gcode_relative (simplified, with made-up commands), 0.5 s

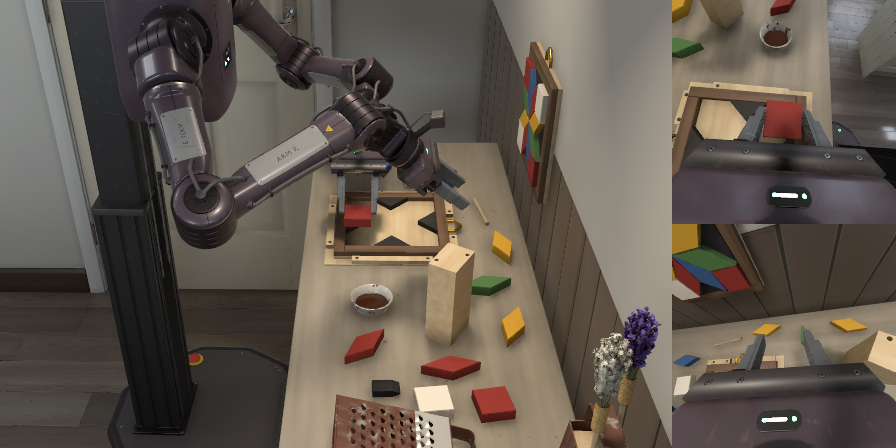R 575 -224 191, 73 12 -67, 4 -99 -13, 54. L 389 -107 82, 0 -66 -75, -100 -1 1, 53. Base. Camera 433 -1502 939, -5 84 -54, 100 5 -2

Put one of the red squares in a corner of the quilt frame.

T1 G91 G1 X46.6 Y-28.5 Z-98.3 A-7.0 B4.6 C-8.7 S54.2
T2 G91 G1 X3.9 Y-10.7 Z-13.3 A0.0 B0.0 C0.0 S42.8
